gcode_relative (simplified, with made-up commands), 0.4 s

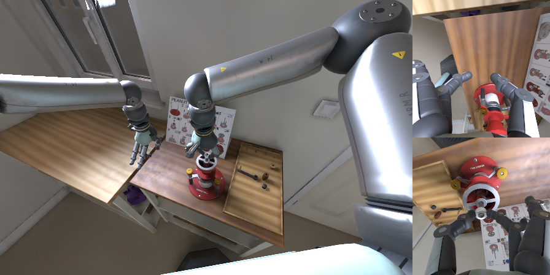R 482 -56 248, 12 -7 -99, 60 80 1, 18, tips 0 -19 144, 23 84 142, 0 17 146, -23 84 142. L 582 188 185, 0 0 -100, 79 -62 0, 34, tips 0 27 145, 23 -101 131, 0 -25 147, -23 -101 130. Base. Camera 137 -10 698, 70 -9 -71, -13 -99 0

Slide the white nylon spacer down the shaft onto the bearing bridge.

T1 G91 G1 X-0.1 Y-0.5 Z-7.7 A0.0 B0.0 C0.0 S3.1
T2 G91 G1 X0.0 Y0.0 Z0.0 A0.0 B0.0 C0.0 S33.6
